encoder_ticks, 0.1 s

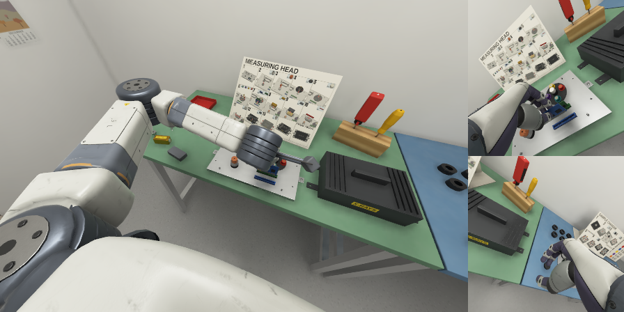R joints 125 105 -102 128 76 -82 35, 395 -456 188, 0 0 -100, 98 -21 0, 28, tips 15 26 125, 24 68 125, 7 68 125, -10 40 66, -21 40 59. L joints 89 32 -91 132 48 -95 98, 450 49 105, 7 -1 -100, -100 1 -7, 0, tips 15 -42 124, 24 -53 125, 6 -53 125, -10 -42 56, -22 -42 51. Torso joints 620. Base. Head 23 49. Camera 122 30 509, 60 26 -76, 39 -92 0
3467,3243,891,3506,2908,1112,2441,28,15,26,125,24,68,125,7,68,125,-10,40,66,-21,40,59,3061,2407,1013,3548,2591,962,3164,0,15,-42,124,24,-53,125,6,-53,125,-10,-42,56,-22,-42,51,620,0,0,2048,2309,2606

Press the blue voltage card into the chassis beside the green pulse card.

3465,3245,889,3509,2906,1115,2442,28,15,26,125,24,68,125,7,68,125,-10,40,66,-21,40,60,3045,2401,986,3546,2559,972,3181,0,18,-62,115,22,-44,121,5,-42,119,-10,-42,57,-21,-42,51,622,0,0,2048,2307,2606
